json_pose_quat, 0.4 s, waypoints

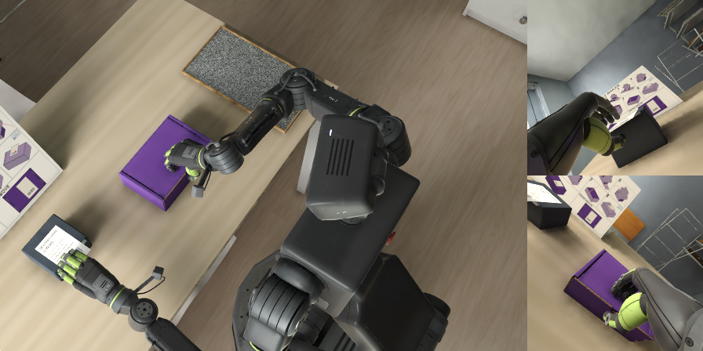R 464 7 864, 12 2 -99, 99 10 12, 36, tips 15 21 124, 21 71 125, 4 73 125, -12 74 121, -28 75 109. L 537 345 857, 86 -1 -51, -51 0 -86, 29, tips 15 -25 124, 21 -68 125, 4 -69 125, -13 -69 122, -27 -72 109. Base. Camera -39 487 2306, 20 -37 -91, -84 -55 4
{"right": {"position": [0.464, 0.007, 0.864], "rotation": [0.039, 0.669, 0.741, 0.047], "gripper": 0.036, "thumb": [0.015, 0.021, 0.124], "index": [0.021, 0.071, 0.125], "middle": [0.004, 0.073, 0.125], "ring": [-0.012, 0.074, 0.121], "little": [-0.028, 0.075, 0.109]}, "left": {"position": [0.537, 0.345, 0.857], "rotation": [0.348, -0.614, 0.615, -0.352], "gripper": 0.029, "thumb": [0.015, -0.025, 0.124], "index": [0.021, -0.068, 0.125], "middle": [0.004, -0.069, 0.125], "ring": [-0.013, -0.069, 0.122], "little": [-0.027, -0.072, 0.109]}, "base": [0.000, 0.000, 0.000]}

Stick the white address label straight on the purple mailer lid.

{"right": {"position": [0.463, 0.006, 0.858], "rotation": [0.036, 0.669, 0.741, 0.042], "gripper": 0.039, "index": [0.021, 0.072, 0.125], "middle": [0.004, 0.076, 0.127]}, "left": {"position": [0.538, 0.345, 0.857], "rotation": [0.349, -0.614, 0.615, -0.352], "gripper": 0.022, "thumb": [0.015, -0.029, 0.124], "index": [0.021, -0.065, 0.125], "middle": [0.004, -0.064, 0.125], "ring": [-0.013, -0.063, 0.122], "little": [-0.027, -0.067, 0.109]}}
